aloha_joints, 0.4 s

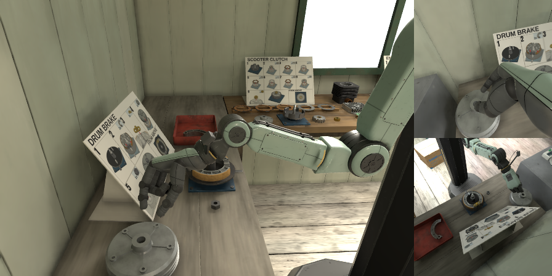R joints 13 8 101 10 -55 46, 710 -67 146, 50 48 -72, 70 -72 0, 16, tips 20 31 149, 20 81 150, 8 52 90, -13 49 80. Torso joints 684. Camera 729 441 575, -25 -85 -45, -96 29 0
[0.233, 0.148, 1.757, 0.179, -0.963, 0.804, 0.14, 0.020, 0.031, 0.149, 0.020, 0.081, 0.150, 0.008, 0.052, 0.090, -0.013, 0.049, 0.080, 0.684]

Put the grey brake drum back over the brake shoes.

[0.204, 0.186, 1.673, 0.157, -0.925, 0.803, 0.34, 0.020, 0.016, 0.149, 0.020, 0.096, 0.150, 0.007, 0.052, 0.090, -0.013, 0.048, 0.080, 0.684]
